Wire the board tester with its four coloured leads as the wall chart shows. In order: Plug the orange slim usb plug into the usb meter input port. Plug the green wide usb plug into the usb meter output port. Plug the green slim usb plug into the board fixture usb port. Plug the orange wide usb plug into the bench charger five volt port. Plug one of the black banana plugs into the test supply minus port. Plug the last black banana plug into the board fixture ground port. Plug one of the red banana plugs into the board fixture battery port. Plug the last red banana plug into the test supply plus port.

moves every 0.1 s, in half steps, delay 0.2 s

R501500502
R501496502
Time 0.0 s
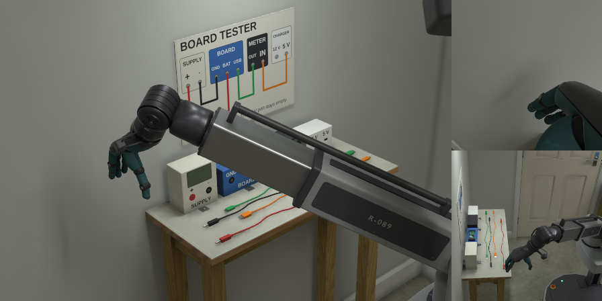C528 R446688572500600500433500574093t515490622i521603619m504605623r487605619l472601598e491647550

R501486502e500486500
R501470504e500470500
R501456504e498458501
R501448504e498448501
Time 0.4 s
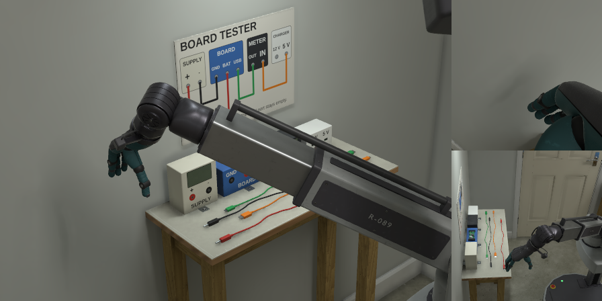C528 R446684572500600500433500574093t515490622i521603619m504605623r487605619l472601598e491644550

R501446502e498448499
R501448502e498450499
R499452502e498452501
R499454504e498454501
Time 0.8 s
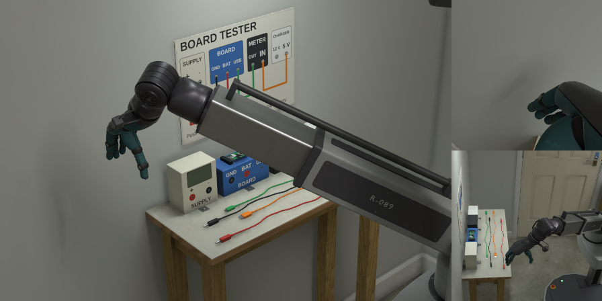C528 R446673572500600500433500574093t515490622i521603619m504605623r487605619l472601598e491633550

R501454504e500454500
R501454504e499454498
R501454502e499454498
R501454502e499454498
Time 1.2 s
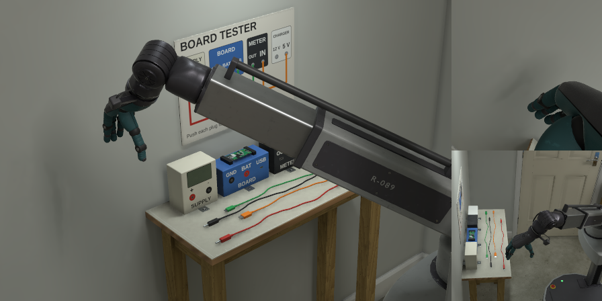C528 R446664572500600500433500574093t515490622i521603619m504605623r487605619l472601598e490623550

R501462502e499460498
R501474504e500474500
hold
hold
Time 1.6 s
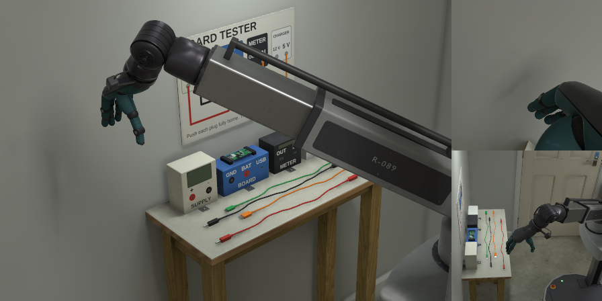C528 R446656572500600500432500574093t515490622i521603619m504605623r487605619l472601598e491615550

hold
hold
hold
B501499500
B505492500
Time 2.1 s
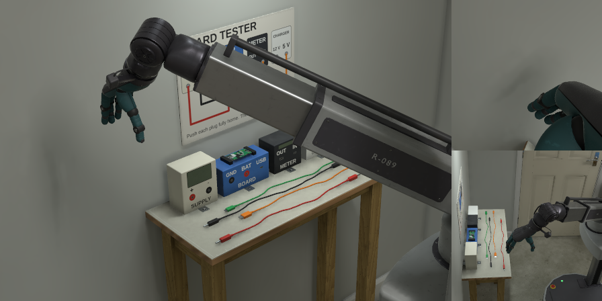C528 R446655572500600500433500574093t515490622i521603619m504605623r487605619l472601598e491615550

B512479500
B519466499
B524458499
B525456499
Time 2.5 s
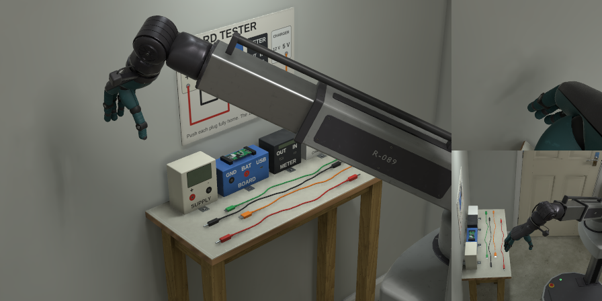C528 R449655580500600501433500574093t515490622i521603619m504605623r487605619l472601598e494615560

B522461500
B516472500
B508486500
hold
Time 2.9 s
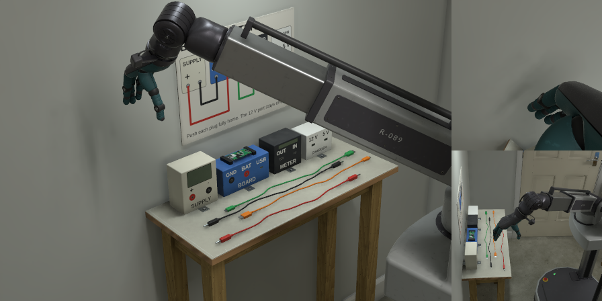C528 R455655599500600500433500574093t515490622i521603619m504605623r487605619l472601598e499615576

hold
R500498500
hold
hold
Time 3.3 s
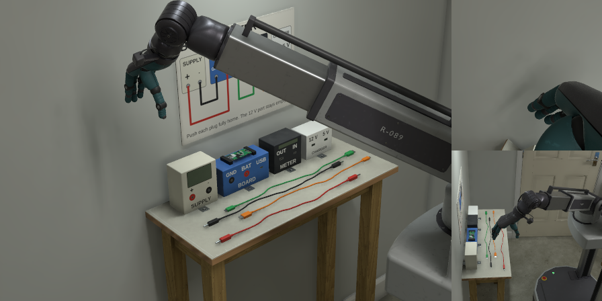C528 R455655599500600500433500574093t515490622i521603619m504605623r487605619l472601598e499615577

hold
hold
hold
Ri498500500m500487501r500495501l500499500
Ri496500500m500463495r500474502l501486506
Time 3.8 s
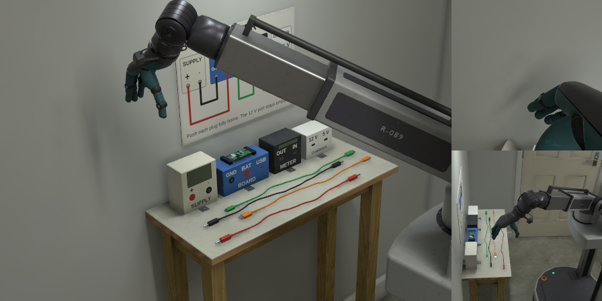C528 R455655599500600500433500574093t515490622i521603619m504605623r487605619l472601598e499615578

Ri495500500m501441477r501442488l504458504
Rm502448467r503436465l508440486
Rm502468470r504455462l508448469
Ri499500500m501488483r503481469l506471471
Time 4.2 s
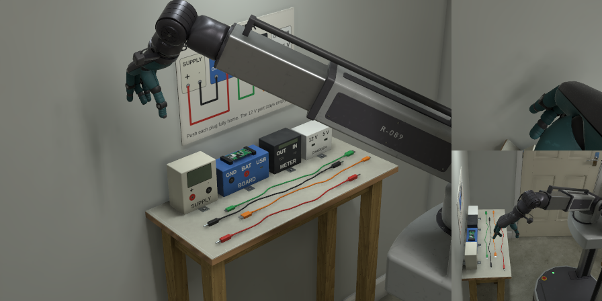C528 R455655599500600500433500574071t515490622i517603619m505549605r488550610l475562603e499615578

Rm501496492r501496490l503492483
Rr500499497l502498493
R507504511500502500500t500503500i500497501r500499496l502499496
R523516525500508500500t500507500i500494502
